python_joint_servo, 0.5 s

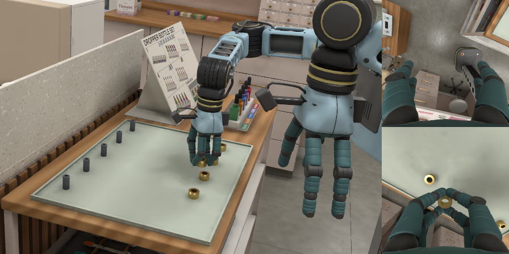R joints 84 34 -93 106 -97 85 -33, 439 -86 945, 1 1 -100, 26 -97 0, 0, tips 19 -5 130, 19 8 130, -19 4 129, -19 -9 130. L joints 155 86 -126 112 -75 115 -62, 357 405 1162, 0 0 -100, 0 -100 0, 112, tips 19 66 131, 19 -66 131, -19 -66 131, -19 66 131. Torso joints 730. Base. Camera 585 973 1459, -10 -92 -38, -99 6 10
right.servo_j([1.474, 0.600, -1.621, 1.845, -1.690, 1.477, -0.581])
right.gripper.move(0.000)
right.move_thumb(0.019, -0.005, 0.130)
right.move_index(0.019, 0.008, 0.130)
right.move_middle(-0.019, 0.004, 0.129)
right.move_ring(-0.019, -0.009, 0.130)
left.servo_j([2.707, 1.509, -2.201, 1.963, -1.305, 2.009, -1.077])
left.gripper.move(0.112)
left.move_thumb(0.019, 0.066, 0.131)
left.move_index(0.019, -0.066, 0.131)
left.move_middle(-0.019, -0.066, 0.131)
left.move_ring(-0.019, 0.066, 0.131)
torso.move(0.730)
base.move(0.000, 0.000, 0.000)

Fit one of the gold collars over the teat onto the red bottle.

right.servo_j([1.514, 1.146, -1.575, 2.186, -1.625, 1.535, -0.792])
right.move_thumb(0.017, -0.001, 0.128)
right.move_index(0.019, 0.003, 0.128)
right.move_middle(-0.019, -0.003, 0.125)
right.move_ring(-0.019, -0.003, 0.128)
left.servo_j([2.706, 1.508, -2.201, 1.963, -1.306, 2.009, -1.078])
